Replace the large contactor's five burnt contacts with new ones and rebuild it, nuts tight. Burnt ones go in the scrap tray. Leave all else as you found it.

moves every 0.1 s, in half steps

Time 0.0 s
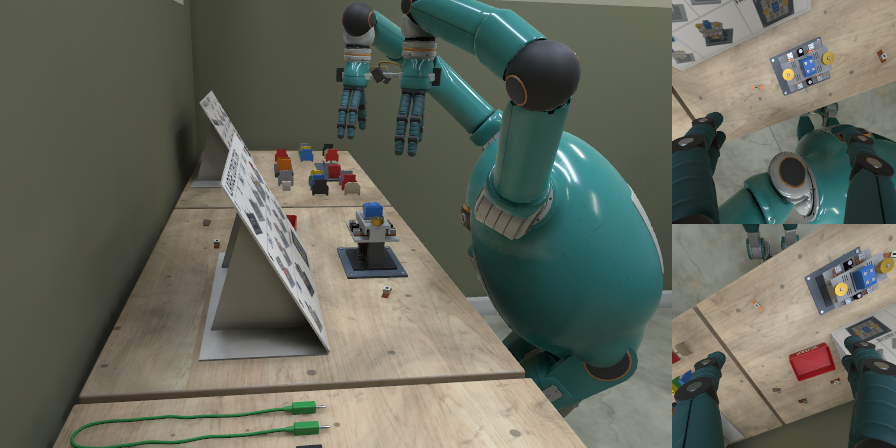C518 R514544561499600499470499405126t500425646i512574647m488574647e558508619 L540540499499600501529500596126t500575645i512426647m488426647e571507436

hold
L476500495
L440500487
L414502480
L409502478
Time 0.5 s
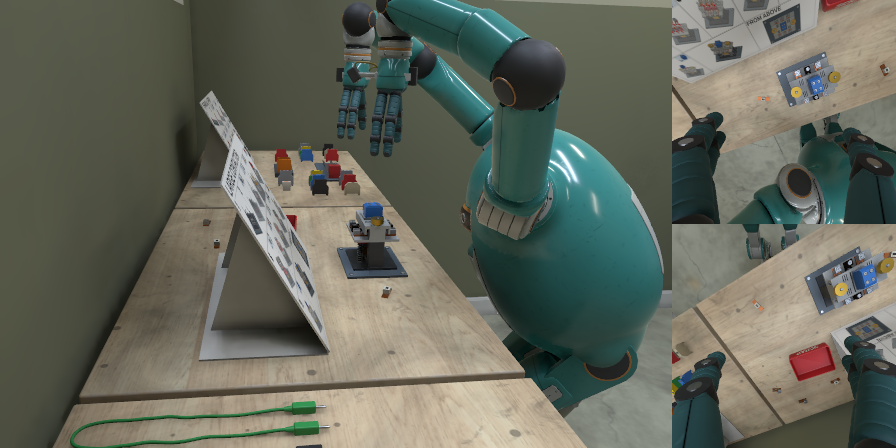C518 R514544561499600499470499405126t500425646i512574647m488574647e558508619 L526540496500600501529499596126t500575645i512426647m488426647e567507438

L410502480
L411500478
L435500483499500502500
L470502493
hold
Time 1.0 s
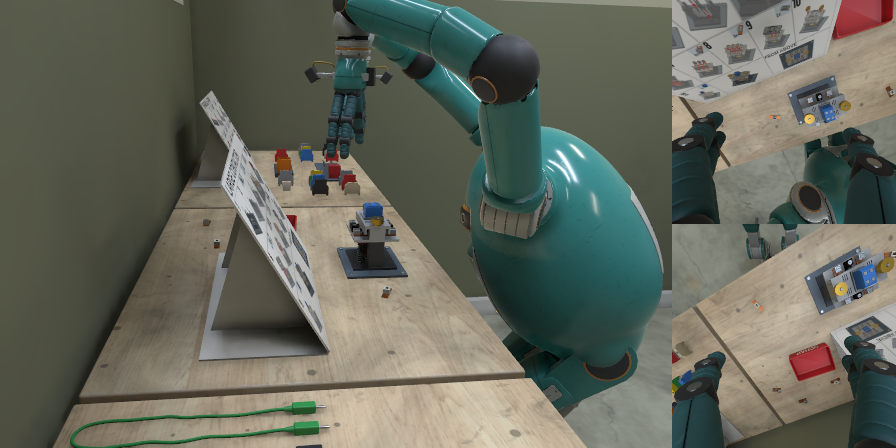C518 R514544561499600499470499405126t500425646i512574647m488574647e558508619 L510540493500600501529500596126t500575645i512426647m488426647e560506443

hold
hold
hold
B500500501
B500500510
B500500524
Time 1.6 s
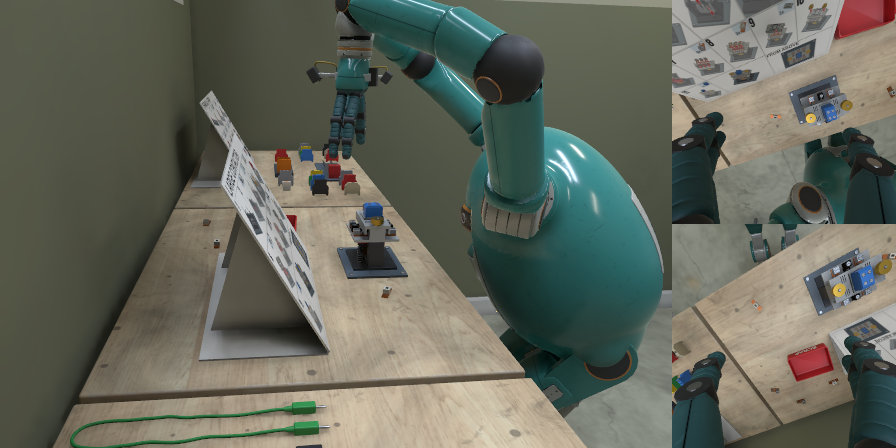C518 R514544559500600499472499404126t500425646i512574647m488574647e557508618 L511540491499600500527500596126t500575645i512426647m488426647e561506442

B501499540
B501499553
B501499563
B501499569
B501499570
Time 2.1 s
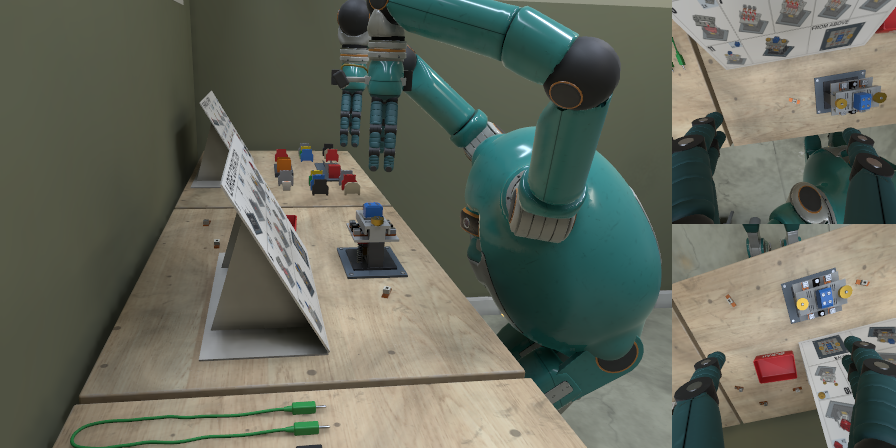C518 R512544535500600499494499400126t500425646i512574647m488574647e542508604 L524540468499600501505500600126t500575645i512426647m488426647e582506432

B501499568
B501499561
B501499551
B500499537
B500499522
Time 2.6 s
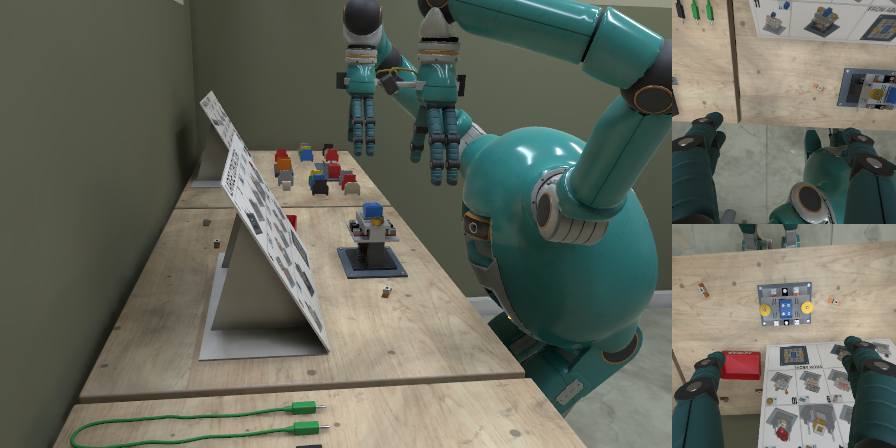C518 R515544515500600499513499401126t500425646i512574647m488574647e530508586 L540540451499600500486499599126t500575645i512426647m488426647e605506427

hold
hold
hold
hold
hold
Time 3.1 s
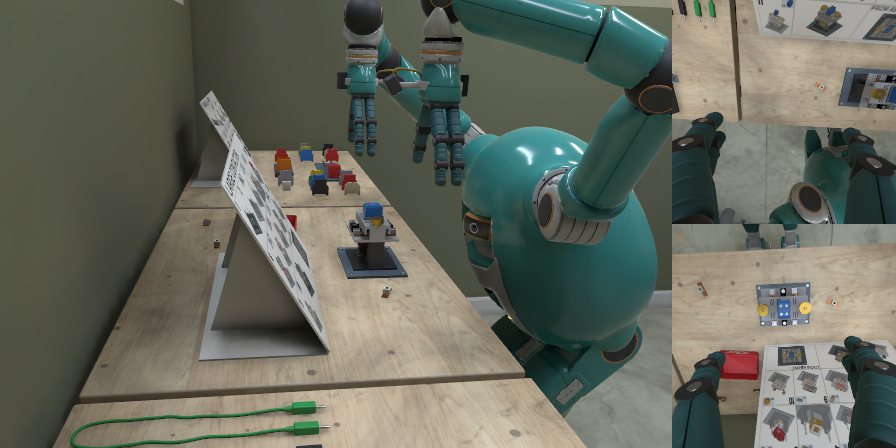C518 R515544515500600499513499401126t500425646i512574647m488574647e530508585 L540540451499600500486500599126t500575645i512426647m488426647e607506427

R507516500t500506500i500494500m500494500
R514534501t500512500i500488500m500488500
R516540502
R514540501t500510499i500490499m500490499
R514540501t500507500i500489500m500489500
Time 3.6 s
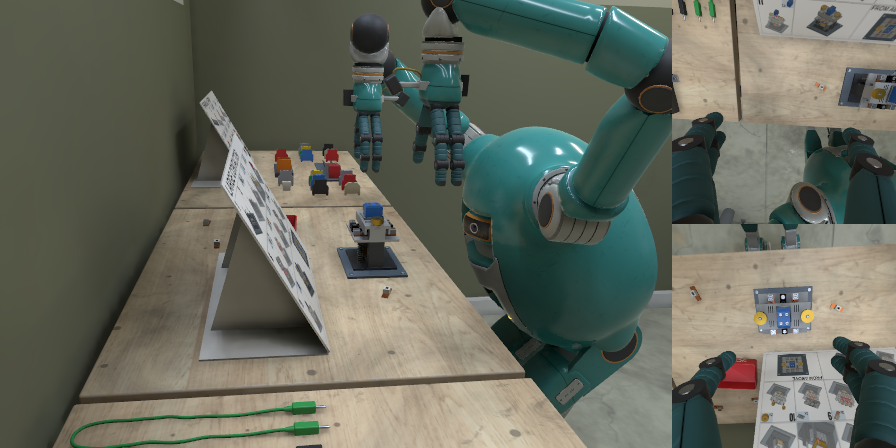C518 R518553515500600499513499401104t500439646i512560647m488560647e527510588 L540540451499600500486500599126t500575645i512426647m488426647e607506427

R517538500t500506500i500489500m500489500
R517538500t500505500i500488500m500488500e496504505
R516538499t500506500i500489500m500489500
R513534500t500507500i500489500m500489500
R510530503503500500500t500508500i500488500m500488500
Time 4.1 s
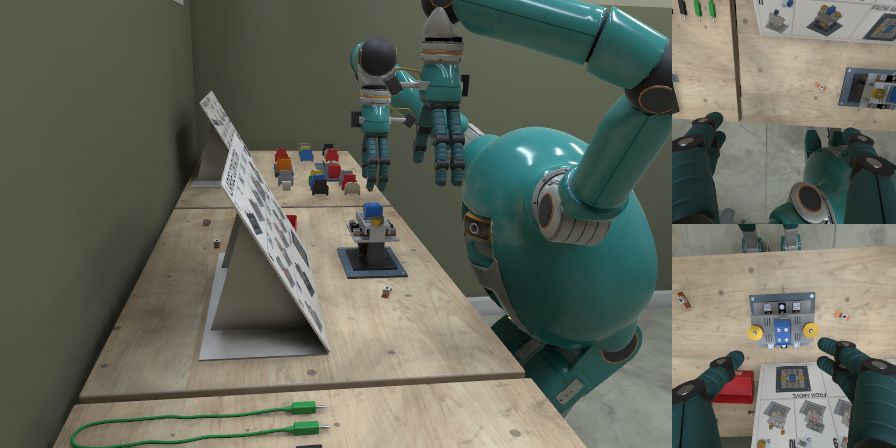C518 R522563515500600499513499401078t500448646i512543647m488543647e526513590 L540540451499600500486500599126t500575645i512426647m488426647e607506427

R510528503t500509500i500488500m500488500
R510526500t500509500i500488500m500488500
R506520499t500509500i500488500m500488500
R503516500t500509500i500495500m500495500
R502512501t500511500i500495500m500495500
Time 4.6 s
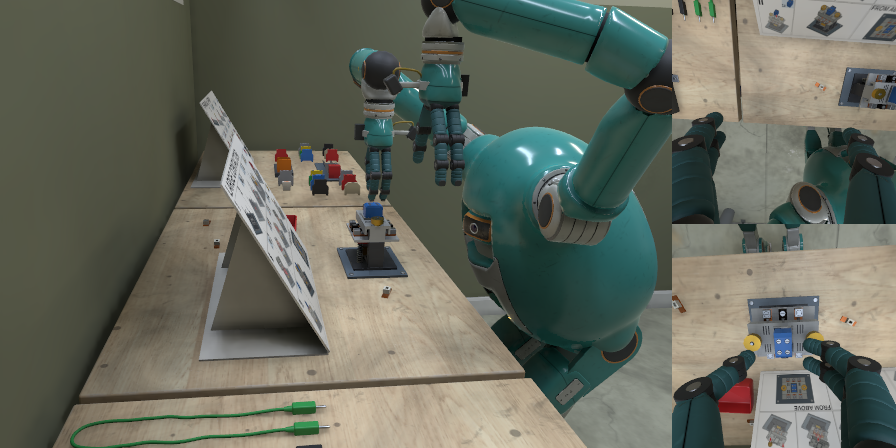C518 R524569515500600500513500401051t500461646i512529647m488529647e524515590 L540540451499600500486500599126t500575645i512426647m488426647e607506427

R500510500t500512500
R500506500t500503499i500496499m500496499
Rt500515496i500487497m500487497
Rt500503499i500498499m500498499
Rt500515497i500491498m500491498
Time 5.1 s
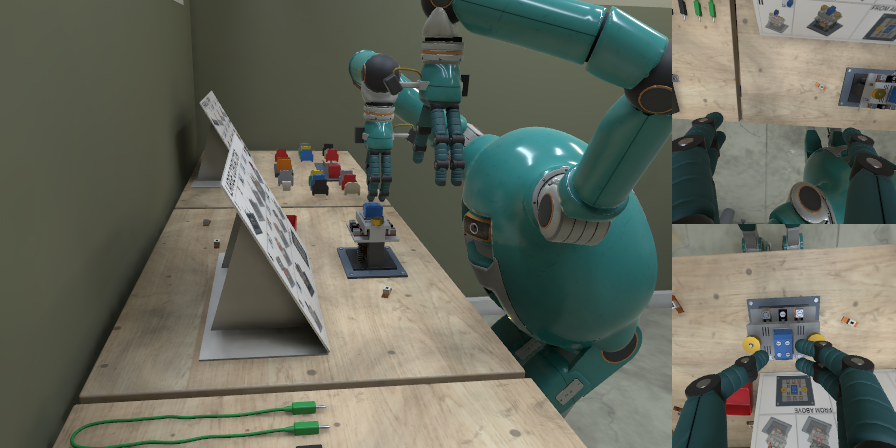C518 R524570515500600500513500401029t500475644i512521645m488521645e524515590 L540540451499600500486500599126t500575645i512426647m488426647e607506427

Rt500498502i500506502m500506502
hold
hold
Ri500503500m500503500
R500504500
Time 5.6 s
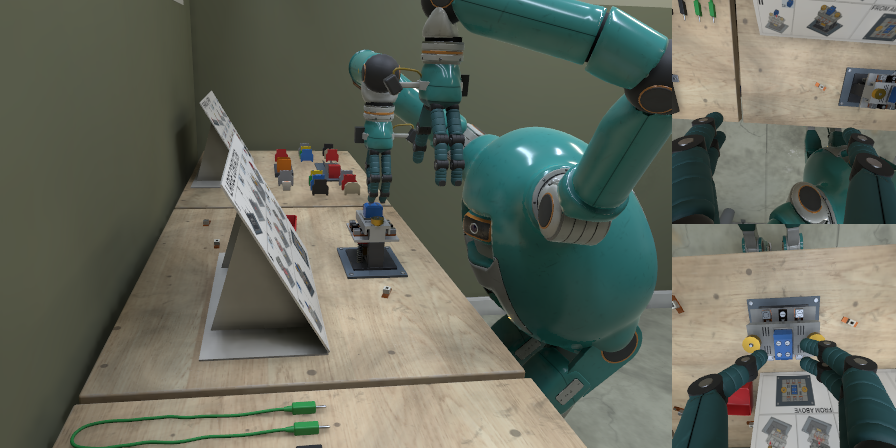C518 R524570515500600500513500401035t500473646i512526647m488526647e524515590 L540540451499600500486500599126t500575645i512426647m488426647e607506427

R500518500
R499534502498502499500e494508505
R499534502
R500526500
R500514500
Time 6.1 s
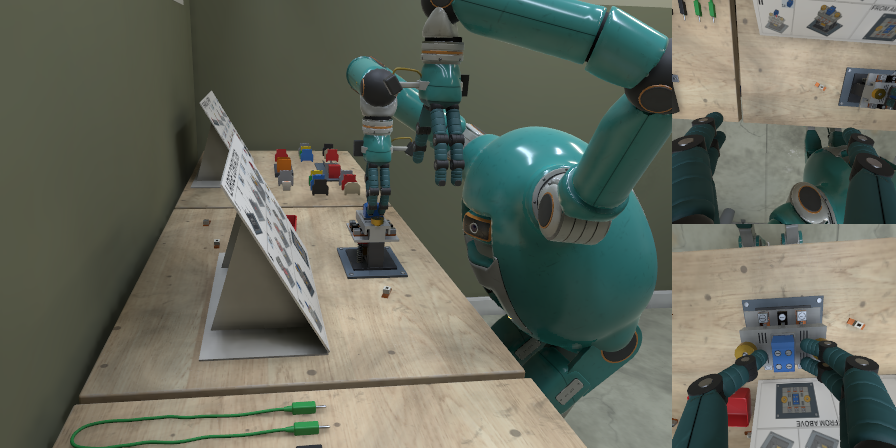C518 R524577515500600500512500401035t500473646i512526646m488526646e522517590 L540540451499600500486500599126t500575645i512426647m488426647e607506427

hold
R500500500
hold
Rt500505500i500496500m500496500
Ri500495500m500495500
Rt500505500
Rt500505500i500495500m500495500
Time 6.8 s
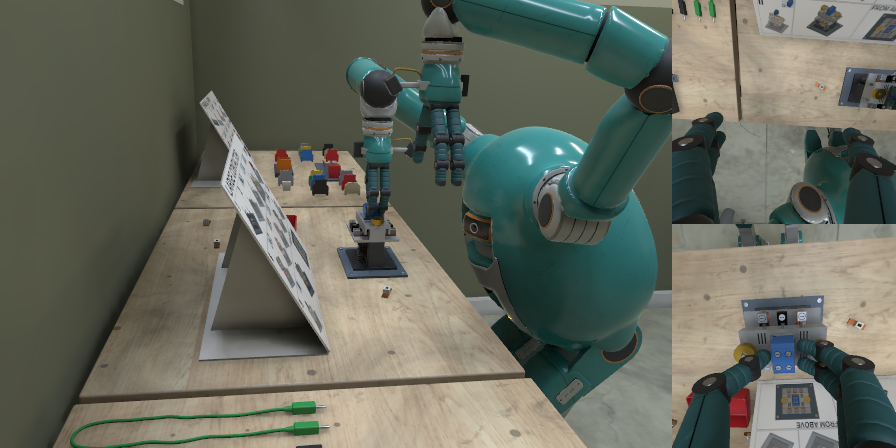C518 R524577515500600500512500401027t500477646i512522646m488522646e522518590 L540540451499600500486500599126t500575645i512426647m488426647e607506427

Rt500505500i500495500m500495500
Rt500505500i500495500
Rt500500499i500495500m500495500
Rt500508497i500495498m500495498
Rt500522490i500485494m500484494
Rt500535481i500475488m500475488
Rt500537477i500473486m500473486
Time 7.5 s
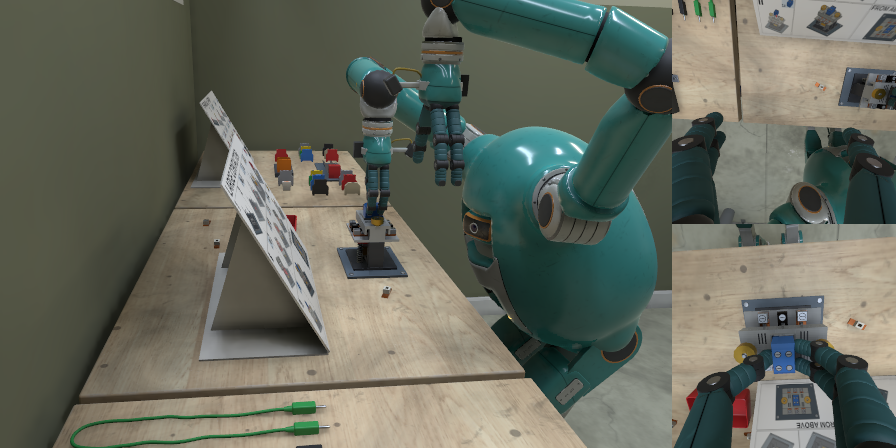C518 R524577515500600500512500401017t500482645i512517646m488517646e522518590 L540540451499600500486500599126t500575645i512426647m488426647e607506427

R500494500t500536478i500472486m500472486
R500488500
R500484497
R501478498499500502500
R500484500
R499486502
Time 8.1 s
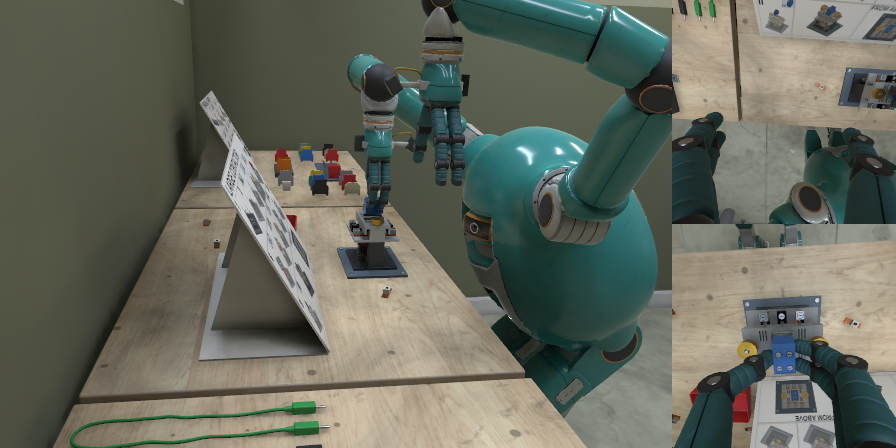C518 R524573515500600499513499401017t500483645i512517646m488517646e523516591 L540540451499600500486500599126t500575645i512426647m488426647e607506427

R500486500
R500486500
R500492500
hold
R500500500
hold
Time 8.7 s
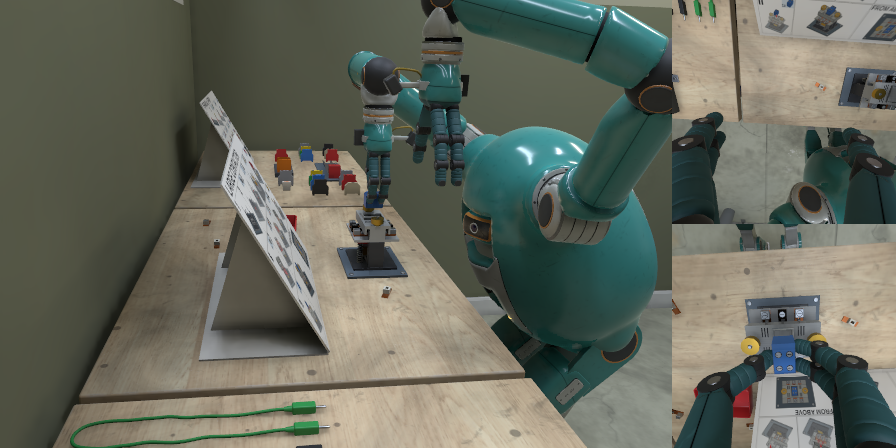C518 R524571515500600499513499401017t500483645i512517646m488517646e523516591 L540540451499600500486500599126t500575645i512426647m488426647e607506427

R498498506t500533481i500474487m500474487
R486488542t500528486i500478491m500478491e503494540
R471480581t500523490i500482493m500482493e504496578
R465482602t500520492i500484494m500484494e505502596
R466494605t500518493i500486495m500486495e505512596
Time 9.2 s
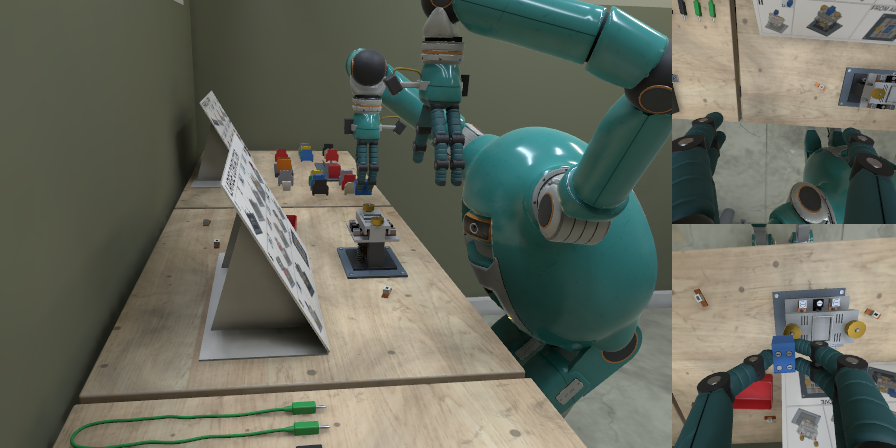C518 R518567532500600499512499401018t500482645i512517646m488517646e524515605 L540540451499600500486500599126t500575645i512426647m488426647e607506427

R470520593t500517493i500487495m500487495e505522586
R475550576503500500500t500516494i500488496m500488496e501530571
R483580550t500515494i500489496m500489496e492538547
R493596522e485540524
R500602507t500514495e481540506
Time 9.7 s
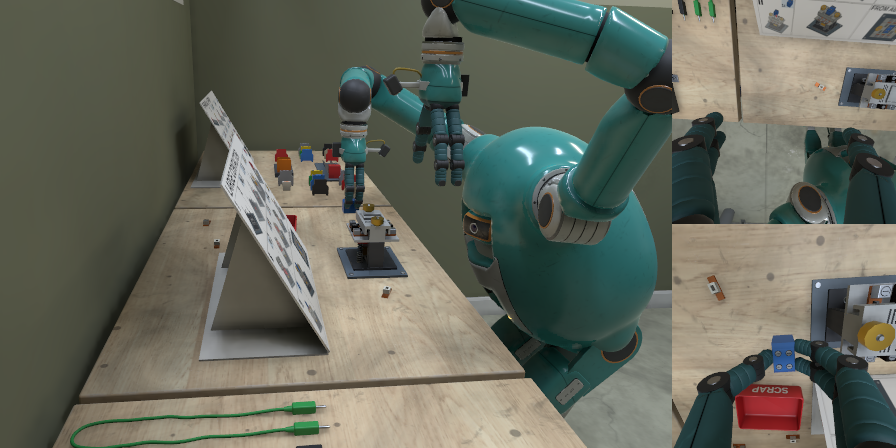C518 R513586547500600500513500401018t500482645i512517646m488517646e523524621 L540540451499600500486500599126t500575645i512426647m488426647e607506427

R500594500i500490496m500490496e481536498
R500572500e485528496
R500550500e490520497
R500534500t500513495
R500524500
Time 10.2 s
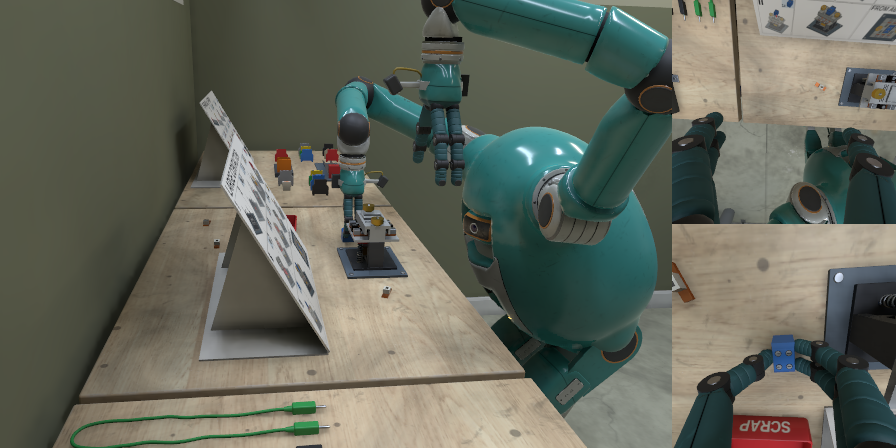C518 R513602547500600500512500401019t500481645i512517646m488517646e520531621 L540540451499600500486500599126t500575645i512426647m488426647e607506427

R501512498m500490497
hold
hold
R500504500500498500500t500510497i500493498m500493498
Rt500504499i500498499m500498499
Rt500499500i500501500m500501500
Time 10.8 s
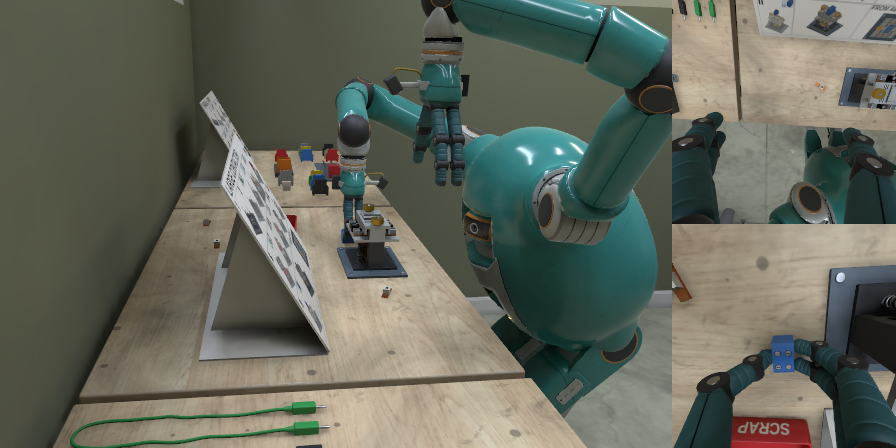C518 R513602547499600500513500401019t500481646i512517646m488517646e519531621 L540540451499600500486500599126t500575645i512426647m488426647e607506427

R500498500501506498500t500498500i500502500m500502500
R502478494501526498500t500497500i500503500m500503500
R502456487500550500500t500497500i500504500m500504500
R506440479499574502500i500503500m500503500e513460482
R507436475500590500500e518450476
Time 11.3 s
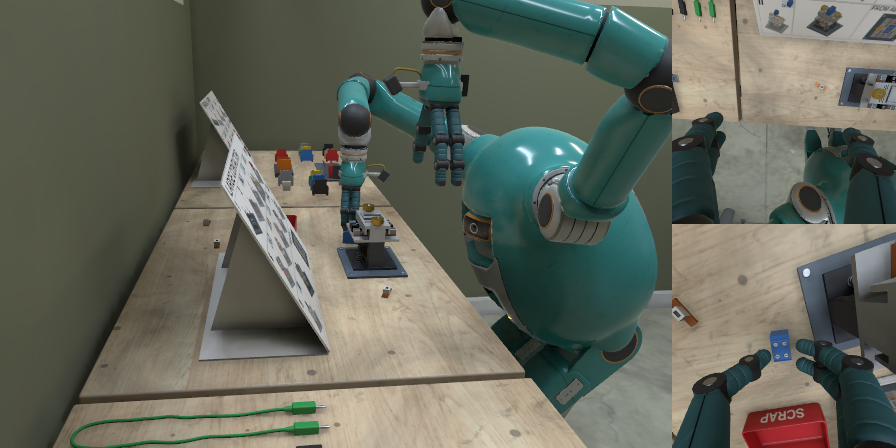C518 R514594544500600500479500402027t500477646i512521646m488521646e521527619 L540540451499600500486500599126t500575645i512426647m488426647e607506427

R507434470500598500500t500499500i500502501m500502501e520448470
R509436469502600501500e521450469
R510436467502600501500e520454467
R511440463500600500500e511470466
R512448454499600502500e500488460
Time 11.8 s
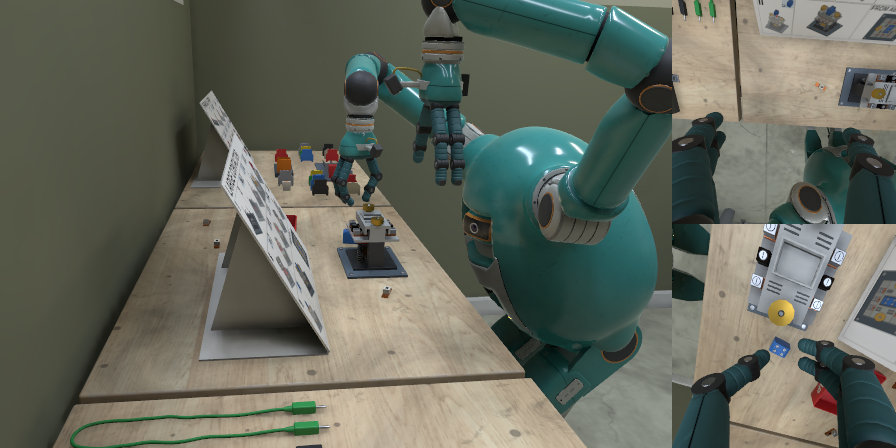C518 R516577536500600500409500458030t500476646i512523647m488523647e526514610 L540540451499600500486500599126t500575645i512426647m488426647e607506427

R514458448500598500500e495496451
R518472440500600500500e493498442
R517486435500600503500e496500436
R519496432500600503500e498502433
R520500430499600502500e504498432
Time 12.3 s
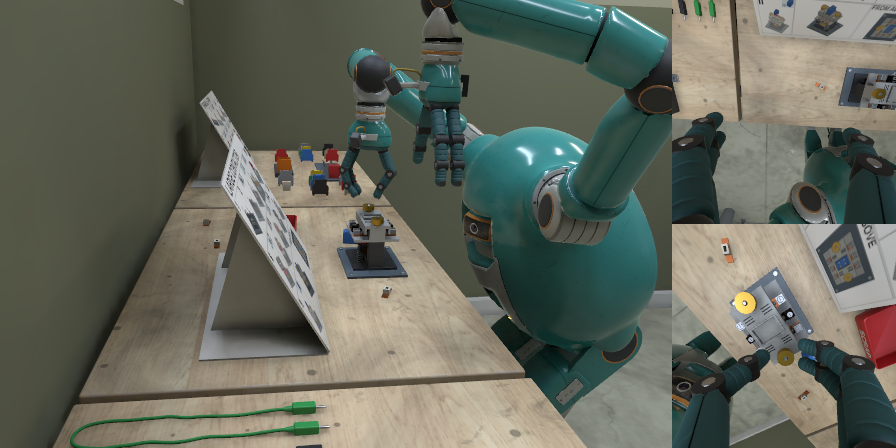C518 R521570519500600500412500547030t500476646i512523647m488523647e524514594 L540540451499600500486500599126t500575645i512426647m488426647e607506427

R520500430500600500500e515486434
R518502433500596500500e524480435
R514508448499576502500
R510514467499552502500
R504510485500526500500
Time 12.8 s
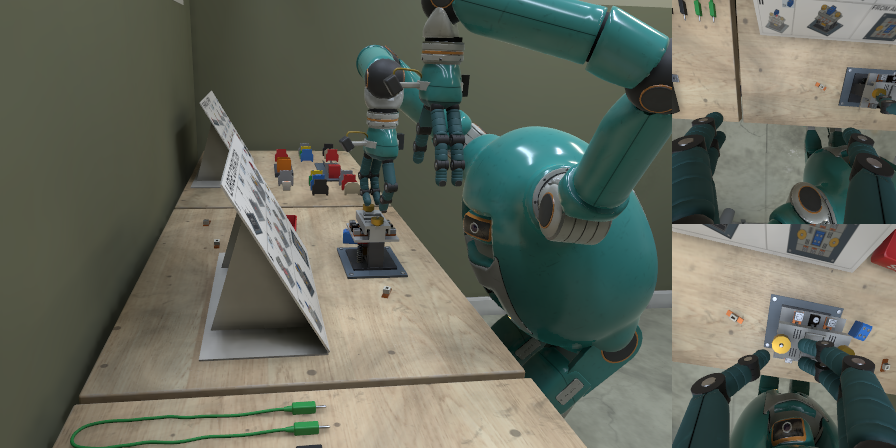C518 R525572504500600500467500595030t500476646i512523647m488523647e529511579 L540540451499600500486500599126t500575645i512426647m488426647e607506427

R501504496500508500500
hold
hold
hold
R501516498
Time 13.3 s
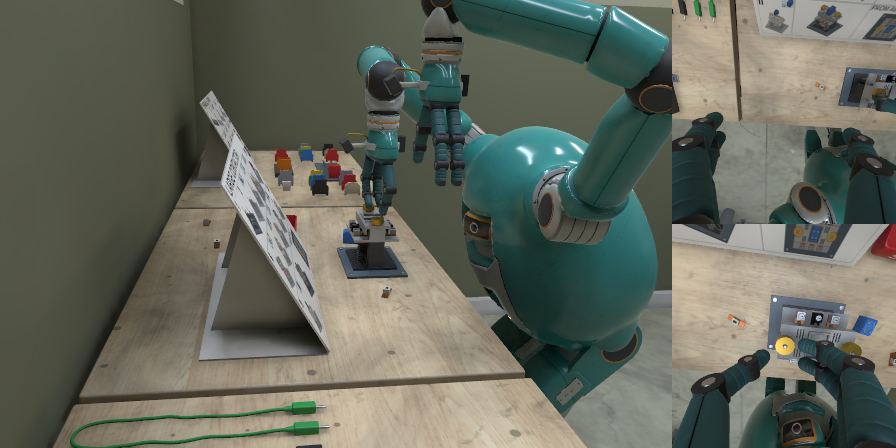C518 R526572504500600500471500596030t500476646i512523647m488523647e529511578 L540540451499600500486500599126t500575645i512426647m488426647e607506427

R502532497
R501536498
R500528500
R500514500
R500504500
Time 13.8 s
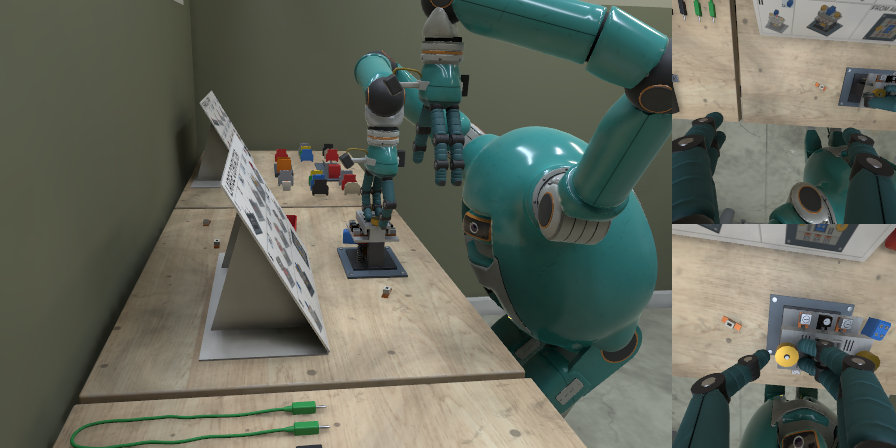C518 R526579503500600500471500596030t500476646i512523647m488523647e527514578 L540540451499600500486500599126t500575645i512426647m488426647e607506427

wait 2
Rt500506500i500494500m500494500
hold
Rt500506500i500494500m500494500
Rt500506500i500497500m500494500
Rt500506500i500500499m500499500
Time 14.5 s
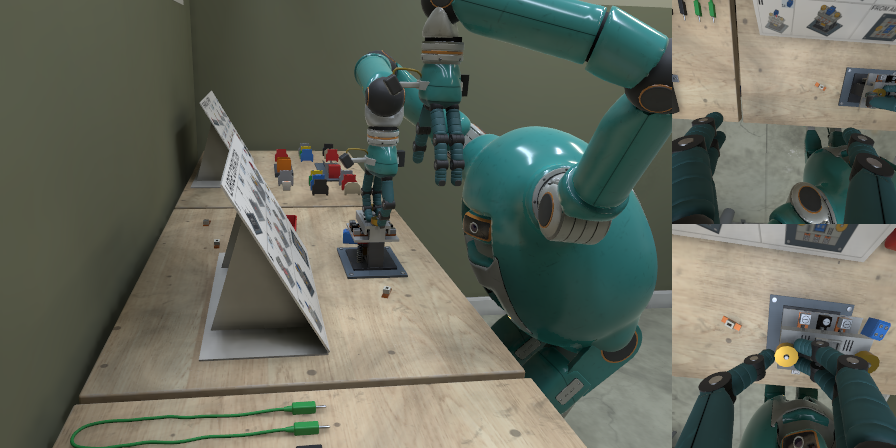C518 R526579503500600500471500596019t500482646i512519647m488518648e527514578 L540540451499600500486500599126t500575645i512426647m488426647e607506427

Rt500507498i500493498m500494498
Rt500520490i500482493m500483493
Rt500526485i500476490m500476489
R500500500500494500500
R500500500500484500500t500526486i500477490
R498498499500474500500m500478491
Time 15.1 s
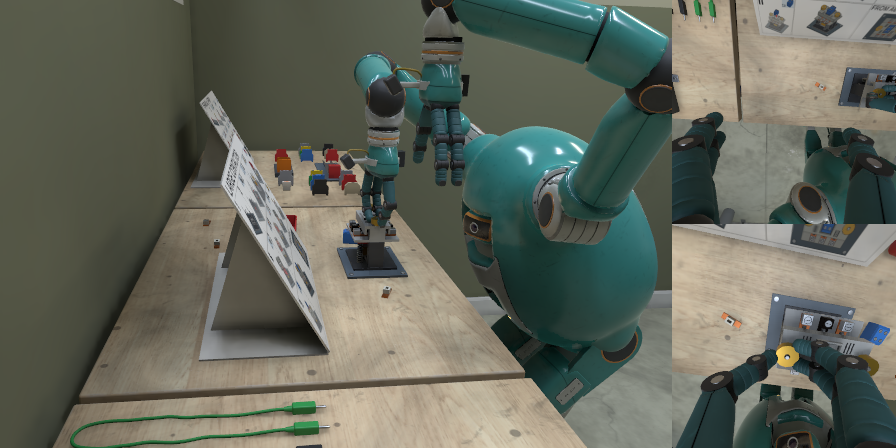C518 R526579503500600501463499593014t500485645i512518646m488516646e527514578 L540540451499600500486500599126t500575645i512426647m488426647e607506427

R498498499498468499500
R500498500498460499500t500527485i500475489m500477490e495506504
R500498500500450500500t500530482i500472487m500474488
R498500499500458500500t500533479i500470485m500472486
R498500499500478500500t500534478i500469485m500471485
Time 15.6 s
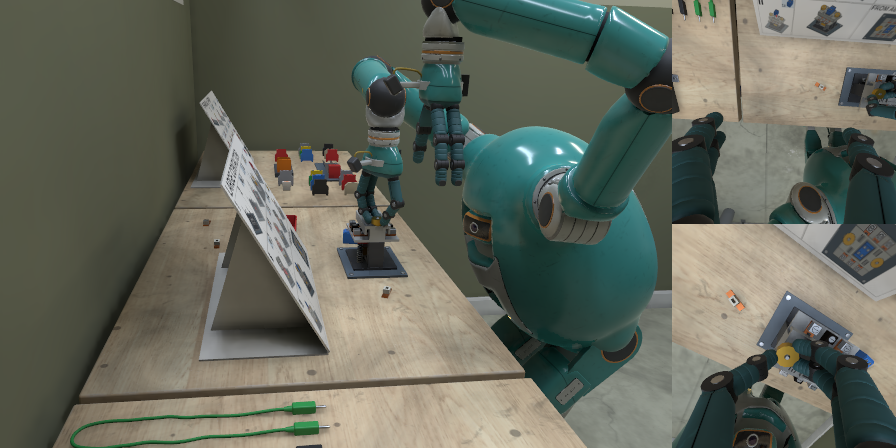C518 R526580504500600501433500574014t500485645i512517646m488516646e525517578 L540540451499600500486500599126t500575645i512426647m488426647e607506427

hold
hold
R498498499498456499500t500532480i500471487m500473487
R498498499498410499500t500527485i500476490m500477490e485522506
R498498499498390499500t500524488i500478492m500480492
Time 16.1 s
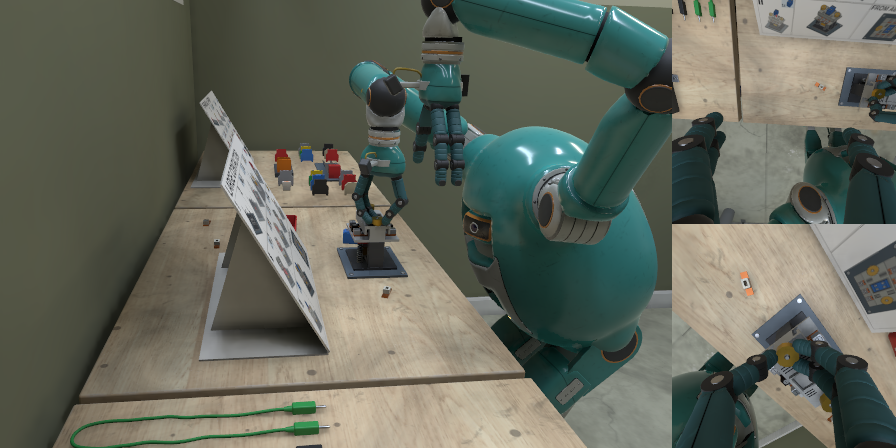C518 R526579504500600500408500539014t500485645i512517646m488516646e523519578 L540540451499600500486500599126t500575645i512426647m488426647e607506427

R498498499498388499500t500521490i500480493m500482493
R498500499498388499500t500520490i500482493m500483493e486526499
R498500499498388499500t500519491m500484494
R500500497500388500500t500519491i500484494m500485494
R500500497501388498500t500518492m500486495e489524494
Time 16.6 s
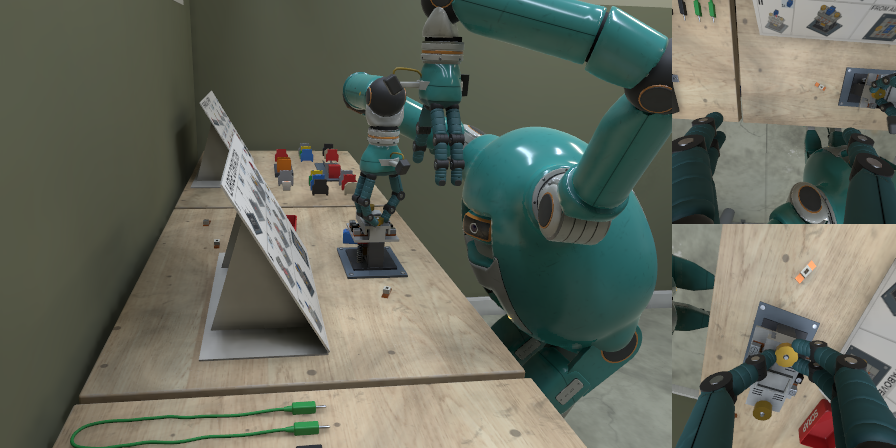C518 R526579505500600500419500441015t500484645i512517647m488516646e519527579 L540540451499600500486500599126t500575645i512426647m488426647e607506427

R500500497501388498500i500486495
R500500497500388500500t500518492m500487495
R500500497498388499500t500518492e491524496
R501500496500388497500
R501500496501388498500i500487495
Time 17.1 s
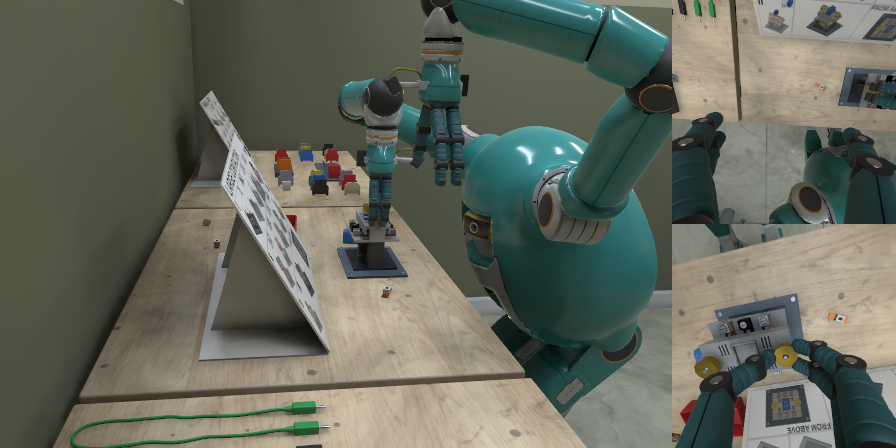C518 R525579505500600500509500400015t500483646i512516647m488515646e516533578 L540540451499600500486500599126t500575645i512426647m488426647e607506427

R501500496500388500500t500517493m500488496e494522491
R501500496500388500500
R501500496500386500500e496518492
R501500496501386498500e502496497
R501500496501388498500e504492495
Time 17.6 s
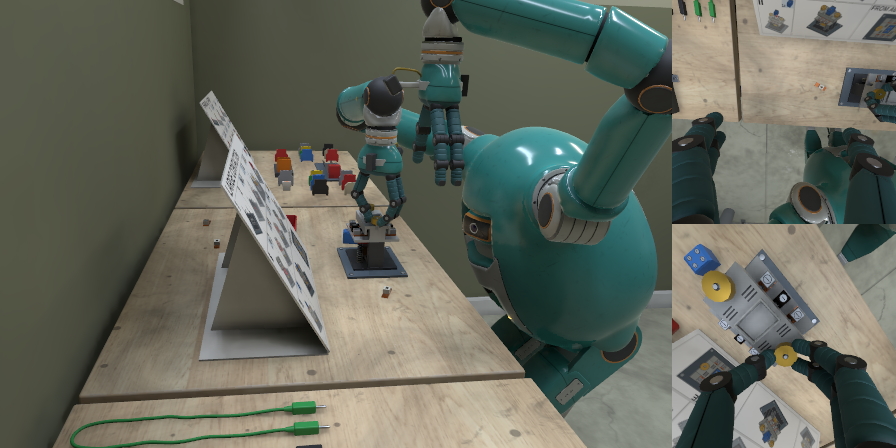C518 R525579504500600500590500457015t500483646i512517647m488515646e515537577 L540540451499600500486500599126t500575645i512426647m488426647e607506427

R502500497500388500500
R502500497500388500500e501500496
R502500497501388498500e503492500
R502500497501390498500
R501500498500390500500e501500496
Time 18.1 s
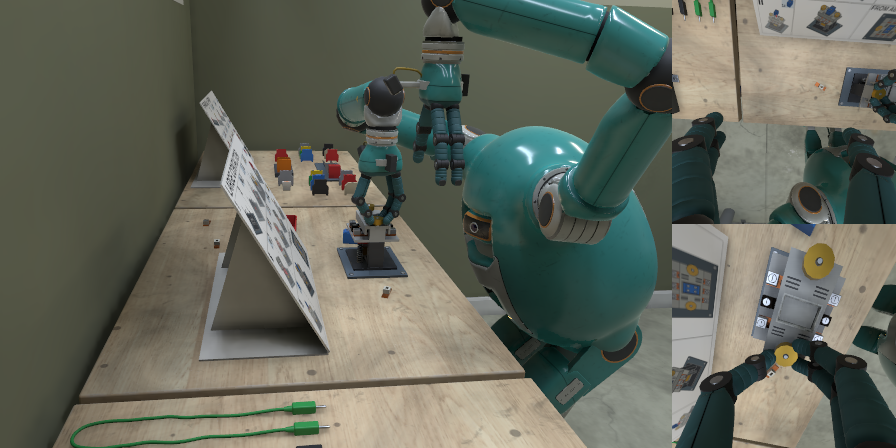C518 R525579504500600500584500555015t500484646i512517647m488515647e515537576 L540540451499600500486500599126t500575645i512426647m488426647e607506427

R501500498498396499500e502492504
R501500498500434500500
R500500497500476500500
hold
hold
Rt500513495i500489497m500491497
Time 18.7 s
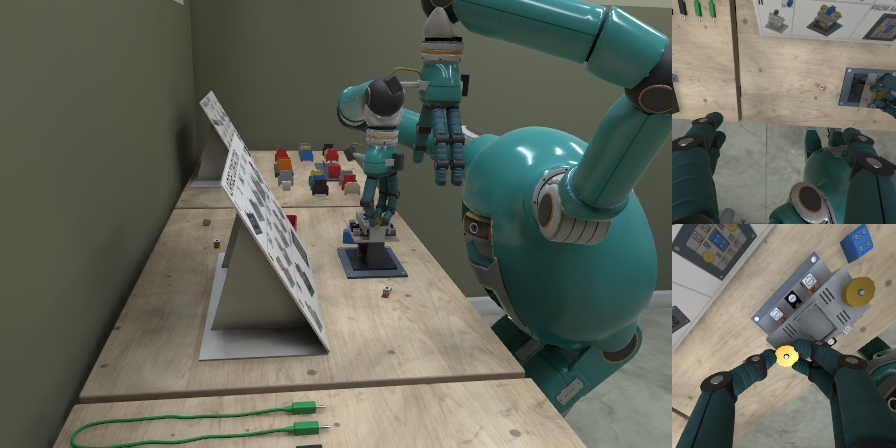C518 R525579503500600500556500583015t500484645i512517647m488516647e516537576 L540540451499600500486500599126t500575645i512426647m488426647e607506427

R500500500500504500500t500504498i500496499m500497499
R500500500500512500500t500499500i500501500m500501500
R500502500500524500500t500498500i500502500m500502500
R500502500500560500500t500497500i500503500m500503500e504486505
R499500502500596500500t500497500i500503500m500503500
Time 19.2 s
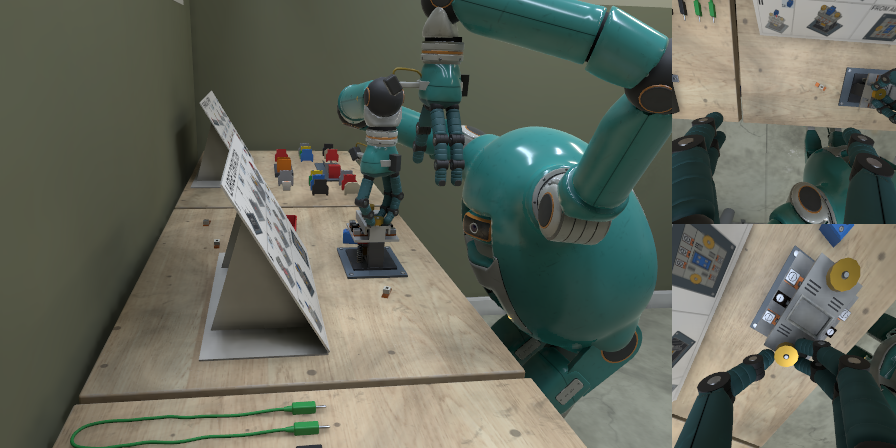C518 R525579503500600500580500561022t500481646i512520647m488519647e516535576 L540540451499600500486500599126t500575645i512426647m488426647e607506427

R499498502499614502500
R499500502502618501500t500498500i500500499e508476506
R499500502500618500500
R499500502499618502500e510472510
R500500503500618500500m500500499
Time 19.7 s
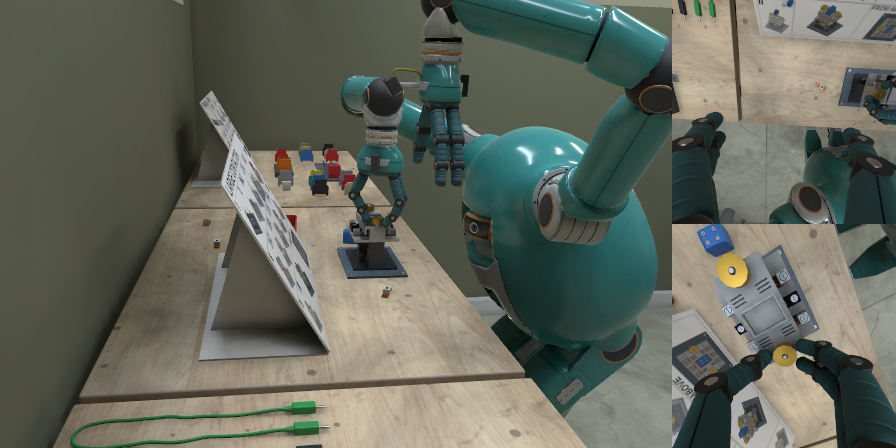C518 R525579504500600500591500458025t500478646i512521646m488521647e518529578 L540540451499600500486500599126t500575645i512426647m488426647e607506427

R502500501500618500500e512472504
R502500501500618500500
R503500502500618500500e515470504
R502500501502618501500
R502498501502618501500
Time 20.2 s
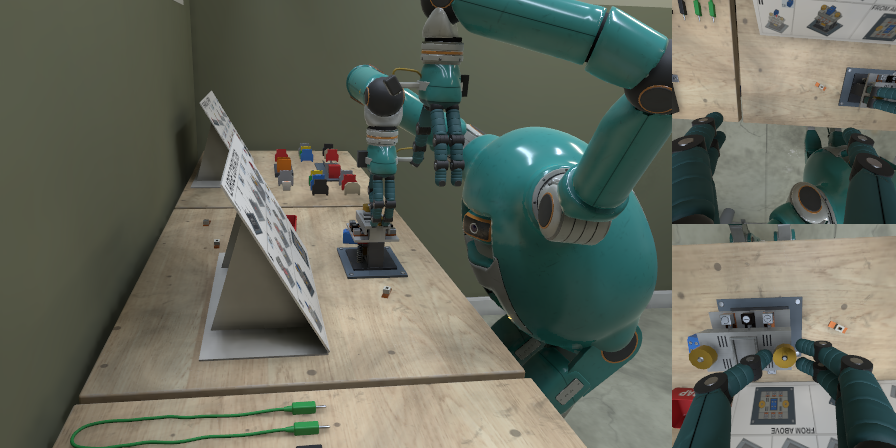C518 R525579504500600500504500400025t500478646i512521646m488520646e522522579 L540540451499600500486500599126t500575645i512426647m488426647e607506427

R503500500499618502500e519468502
R503500500499618502500
R503500500500618500500e522468497
R501500498500616500500
R501500498502614501500e525468494
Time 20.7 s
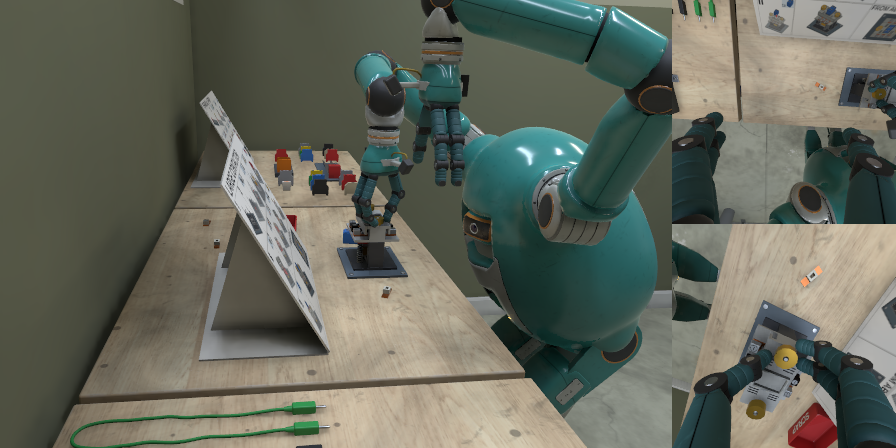C518 R526579504500600500413500450025t500478646i512521646m488521646e527514579 L540540451499600500486500599126t500575645i512426647m488426647e607506427

R501500498500614500500
R500500497499612502500e510488497
R498500499500612503500e498504499
R498500499502612501500e497506498
R500500497500610500500e501498498
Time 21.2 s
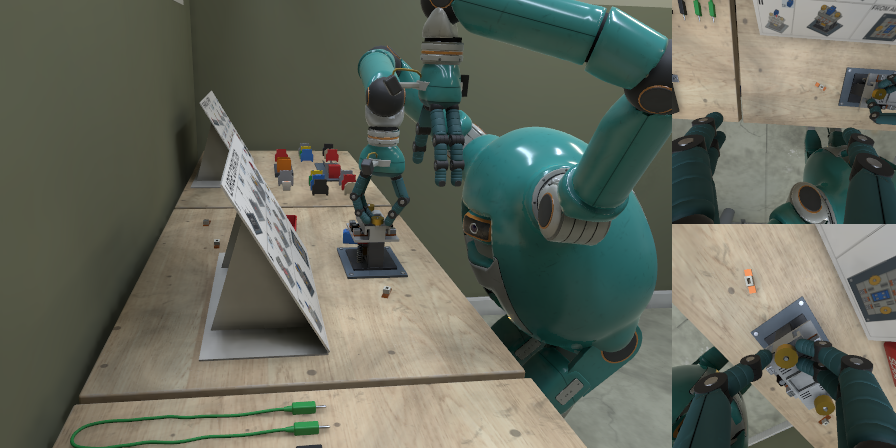C518 R526579503500600500413500550025t500478646i512521646m488521646e529511577 L540540451499600500486500599126t500575645i512426647m488426647e607506427

R501500498500578500500
R500500500500536500500
hold
hold
R500500500500498500500t500502499i500499500m500499500e496506502
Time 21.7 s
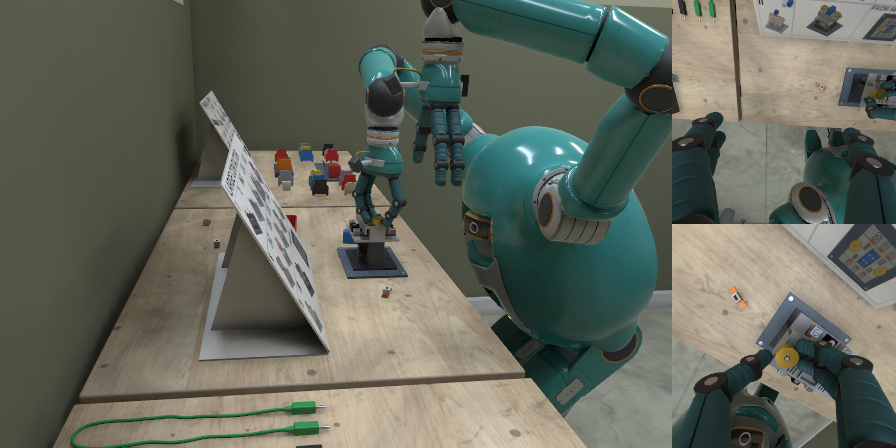C518 R526579503500600500429500570025t500478646i512521646m488521646e530510577 L540540451499600500486500599126t500575645i512426647m488426647e607506427

R500500500500494500500t500506499i500496500m500496500e490512503
R500500500500488500500t500505500e484520505
R500500500500476500500t500504500i500496500m500499500e476530505
R500500500500440500500t500499500i500499500m500499500
R502500501500404500500t500506497i500496498m500495498
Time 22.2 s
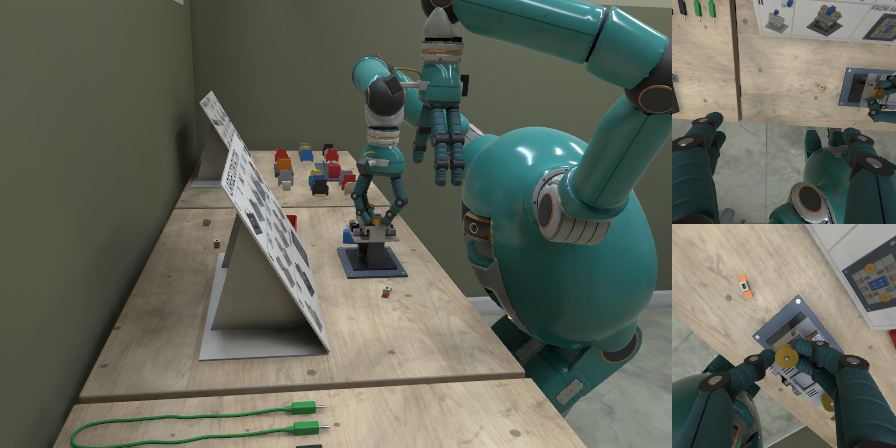C518 R526579503500600500410500543020t500482646i512518647m488520647e525516578 L540540451499600500486500599126t500575645i512426647m488426647e607506427

R502500501500386500500t500511495i500492497m500490497
R502500501498382499500t500515494i500489496m500488496
R499500502498382499500t500509497i500493498m500492498
R499500502500382500500t500510496i500493498m500491497e486526499
R497500500500382500500t500509496i500494498m500492497
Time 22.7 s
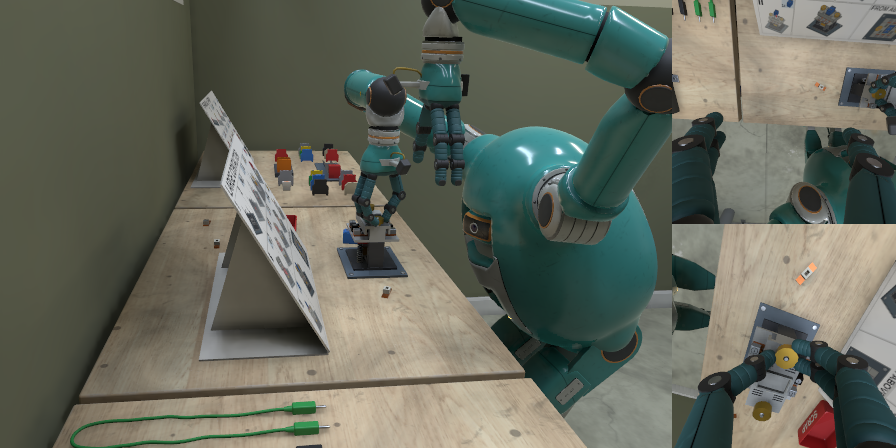C518 R526579504500600500420500440016t500483645i512516646m488518646e520525579 L540540451499600500486500599126t500575645i512426647m488426647e607506427

R498500499501382498500t500512495i500493498e493516500
R498500499501382498500t500511496i500494498
R498498499500382500500t500513495i500493498m500492498e492518497
R497500498500382500500t500514494i500492497m500490497
R497500498500382500500t500515494
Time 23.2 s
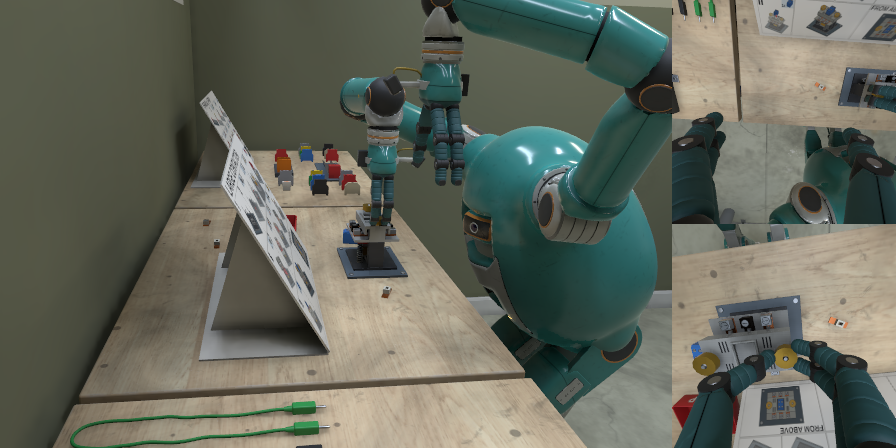C518 R525579505500600500517500401016t500483645i512516646m488517646e517531578 L540540451499600500486500599126t500575645i512426647m488426647e607506427

R498500496501382498500e493522492
R498500496501382498500
R498498496498382499500
R499498494498382499500e495520494
R499500494500382500500e499510492
